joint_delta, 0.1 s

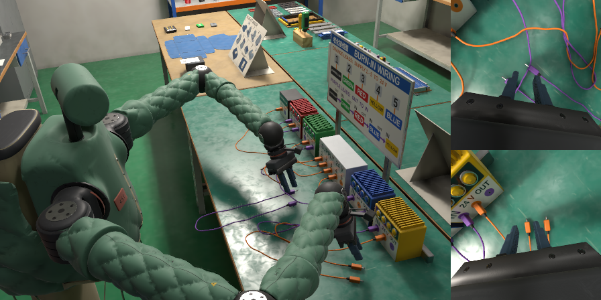R joints 94 39 -99 105 66 -79 84, 844 -138 72, 41 -10 -91, -24 -97 0, 31. L joints 91 61 -97 124 78 -61 20, 694 211 61, 30 -31 -90, -71 -70 0, 31. Torso joints 554. Camera 517 -1076 1024, -3 85 -52, 100 -1 -7

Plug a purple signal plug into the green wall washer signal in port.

L493499497496494505487494
